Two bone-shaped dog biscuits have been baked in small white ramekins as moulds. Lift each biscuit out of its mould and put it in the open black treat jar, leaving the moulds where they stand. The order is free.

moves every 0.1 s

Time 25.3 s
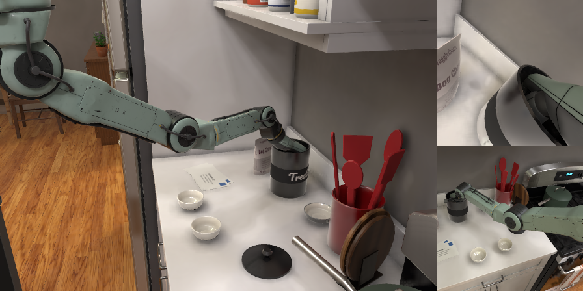C523 R561662564500600500595501532014t520534649i521578650m508555575r487552567e470595493

hold
hold
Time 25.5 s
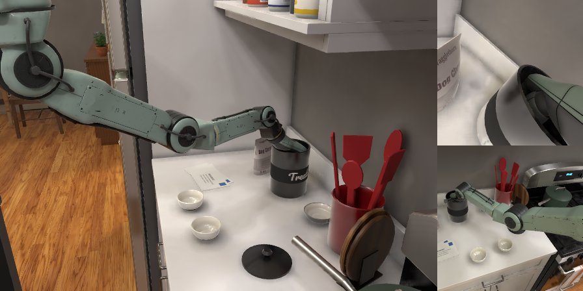C523 R561662564500600500595501532018t520531649i520581650m508555575r487552567e470595493

Rt500500499
hold
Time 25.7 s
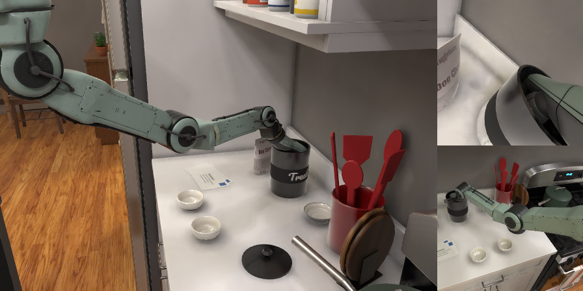C523 R561662564500600500595501532018t520531649i520582650m508555575r487552567e470595493

Ri500499500
hold
Rt500500501
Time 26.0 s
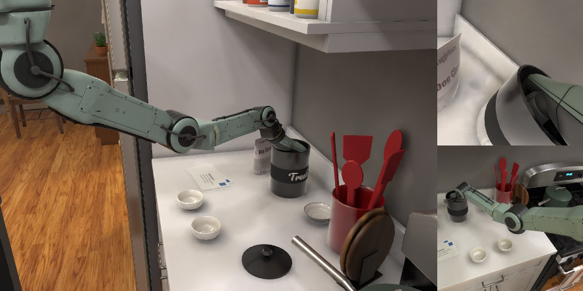C523 R561662564500600500595500532017t520531648i520581650m508555575r487552567e470595493

R500498500
R500493500
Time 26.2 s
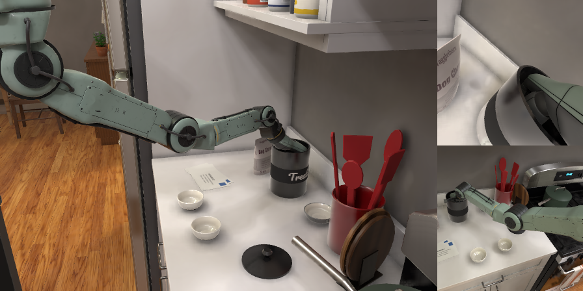C523 R561661564500600500595500532017t520531649i520581650m508555575r487552567e470595493

R500486500
R500474499
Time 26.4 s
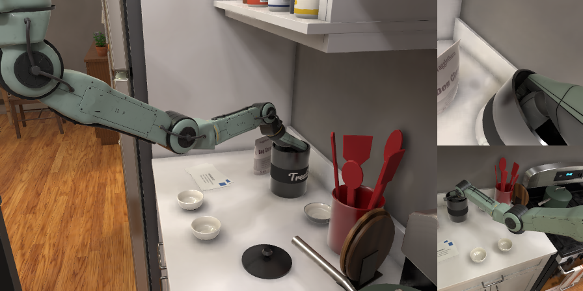C523 R561659564500600500595500532017t520531649i520581650m508555575r487552567e470595492

R500463499m500499502r500499502
R500456500m500499506r500498505
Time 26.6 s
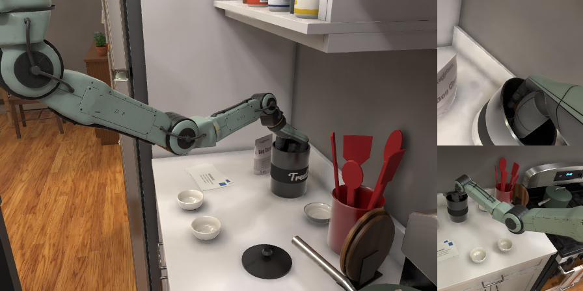C523 R561648563500600500595500532017t520531649i520581650m508554576r487551569e469596492

R500452500500500500500t500499500i500501500m500498509r500499506
R500450499t500496500i500505500m500499508r500499506
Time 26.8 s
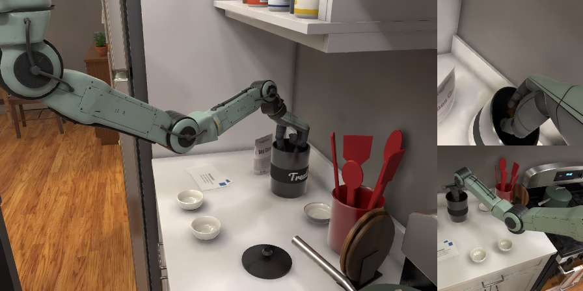C523 R561640563500600500595500532017t520531649i520581650m508553581r487550572e470595493

R498451498501500499500t500492500i500508500m500501505r500499506
R493461494503500496500t500490500i499510500m499501504r500498505
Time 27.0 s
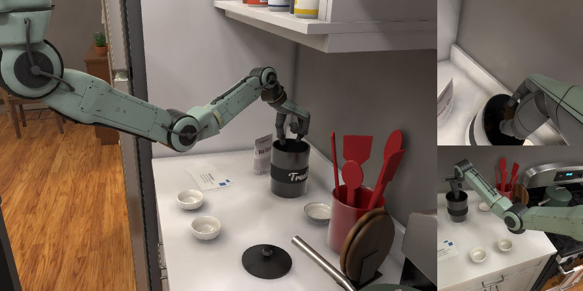C523 R560627563502600502595497532025t520526649i520587650m508553586r487550577e470594493

R488473490505500494500t500489500i499510500r500499504
R486479488506500493500t500489500i500511500m500500502r500499502
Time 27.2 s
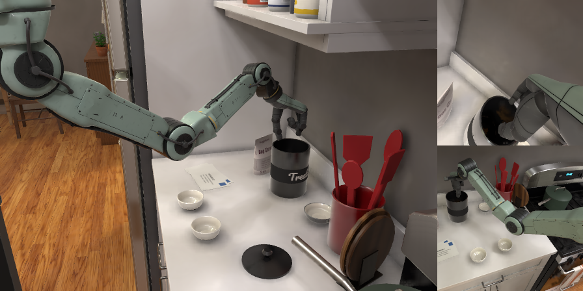C523 R558622561508599507594490532035t520519649i519594650m508553587r487549579e468599491

R484483486507500491500t500489500i500511500m500500502
R481489485508500490500t500489500i500511500m500499502
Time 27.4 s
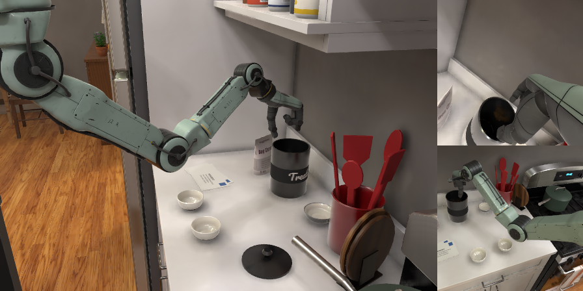C523 R555619559513599511594484531043t519514649i520599650m508553588r487548580e463606487

R479493483510500489500t500488500i500511500
R478494482510500488500t500488500i500510500
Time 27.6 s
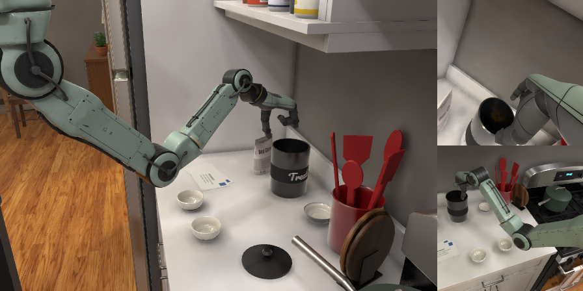C523 R550616554524595520591471529057t520505649i519608650m508552590r487548580e457614482

R477494481510500487500t500489500i500510500
R477494481511500487500t500489500i500510500
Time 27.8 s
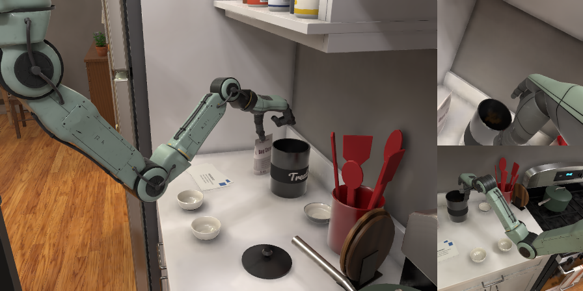C523 R545615550534590527587459527068t519497649i519615650m508552590r487548580e450622476

R479495482510500488500t500490499i500510499
R481496484509500489500t500492498i500508498
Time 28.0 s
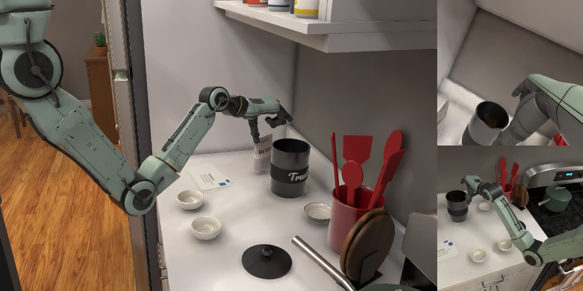C523 R541613547541584534583450523078t519490648i519622649m508552590r487548580e443628470

R485497489507500492500t500495499
R489498492505500494500
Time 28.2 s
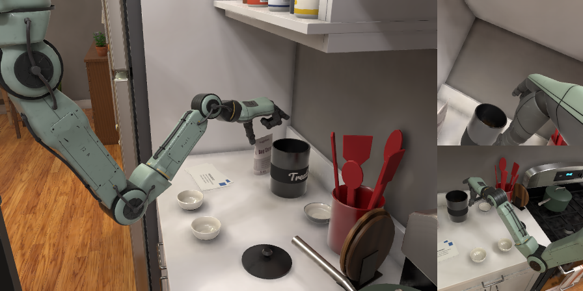C523 R538612545546580538580444520081t519488648i519623649m508552590r487548580e438632465

R494499496
hold
